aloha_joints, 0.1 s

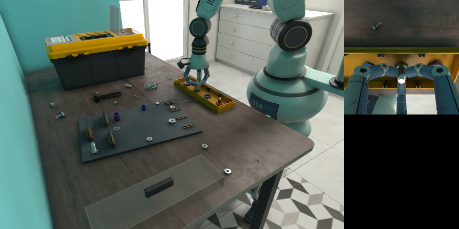R joints 36 14 136 20 22 68, 247 -196 28, 2 0 -100, -52 -85 -1, 13, tips 0 -15 132, 13 7 132, -12 7 132. Torso joints 161. Base. Camera 835 505 453, -46 -71 -53, -83 55 -1
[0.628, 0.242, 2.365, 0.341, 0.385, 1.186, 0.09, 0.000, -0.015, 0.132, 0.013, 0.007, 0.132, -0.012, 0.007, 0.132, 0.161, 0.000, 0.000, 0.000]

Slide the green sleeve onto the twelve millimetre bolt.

[0.628, 0.242, 2.365, 0.341, 0.385, 1.186, 0.07, 0.000, -0.014, 0.132, 0.012, 0.007, 0.132, -0.011, 0.007, 0.132, 0.161, 0.000, 0.000, 0.000]
